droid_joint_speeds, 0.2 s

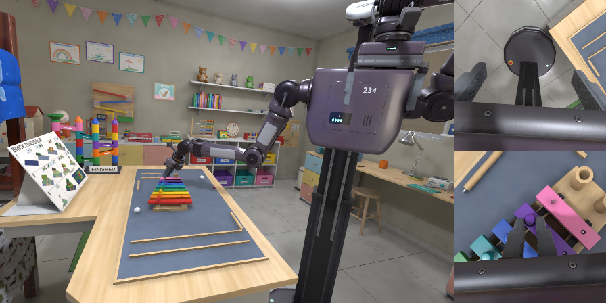R joints -7 19 87 73 -10 -58 16, 67 -816 87, 0 -54 -84, -100 1 0, 14. L joints 164 13 -124 110 -50 62 -172, 374 25 522, 0 0 -100, 0 -100 0, 110. Torso joints 832. Base. Camera 974 -55 484, -89 -41 -20, -43 90 10

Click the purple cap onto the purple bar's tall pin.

[0.00, 0.05, 0.06, -0.09, -0.06, 0.04, -0.03, 1.00, 0.00, 0.00, 0.00, 0.00, 0.00, 0.00, 0.00, 0.00, 0.000, 0.000, 0.000, 0.00]
